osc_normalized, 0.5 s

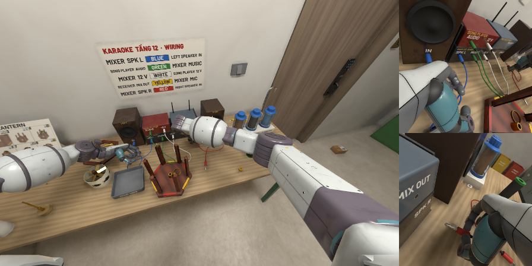R 722 15 42, 6 9 -99, 26 -96 -7, 0, tips 27 43 133, 29 70 135, 9 56 78. L 572 366 77, -27 -80 -54, -93 9 35, 15, tips 24 -33 133, 26 -83 135, 9 -54 93. Base. Head 0 45. Camera 120 0 743, 71 0 -71, 0 -100 0

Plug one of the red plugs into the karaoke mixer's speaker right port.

[0.007, 0.013, -0.004, 0.000, 0.000, 0.000, 1.00, 0.000, 0.000, 0.000, 0.000, 0.000, 0.000, 0.000, 0.000, 0.000, 0.000, 0.012, -0.001, 0.000, 0.000, 0.000, 0.75, 0.000, 0.000, 0.000, 0.000, 0.000, 0.000, 0.000, 0.000, 0.000, 0.000, 0.000, 0.000, 0.000, 0.000]
